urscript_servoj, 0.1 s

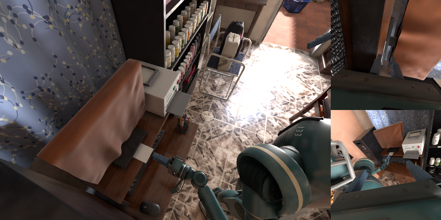R joints 85 43 -16 120 -57 82 23, 279 -100 428, 8 92 -37, 96 -17 -22, 110. L joints -48 15 19 135 114 39 -1, 296 474 10, 75 66 -1, 1 0 100, 24. Torso joints 500. Camera 52 517 719, 55 -20 -81, -35 -94 0
servoj([1.4761, 0.7494, -0.2809, 2.0879, -0.9896, 1.4227, 0.4018]) # right
rq_move(0) # right
servoj([-0.8399, 0.2557, 0.3344, 2.3525, 1.9943, 0.6759, -0.0115]) # left
rq_move(199) # left
set_torso([0.500])

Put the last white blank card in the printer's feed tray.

servoj([-0.7979, 0.2912, 0.3484, 2.3046, 2.0328, 0.6719, -0.0186]) # left
